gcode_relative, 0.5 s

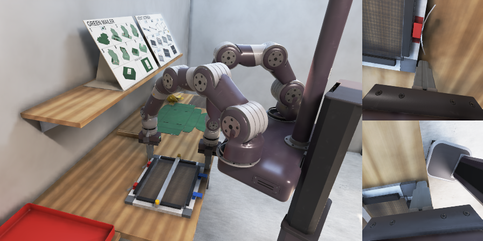R 280 -12 18, 1 0 -100, -90 -43 -1, 0. L 531 106 17, -1 0 -100, 90 43 -1, 0. Base. Camera -183 776 681, 56 -70 -44, -77 -64 4

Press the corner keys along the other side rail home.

T1 G91 G1 X0.8 Y0.2 Z-2.0
T2 G91 G1 X-1.4 Y-0.8 Z-2.5
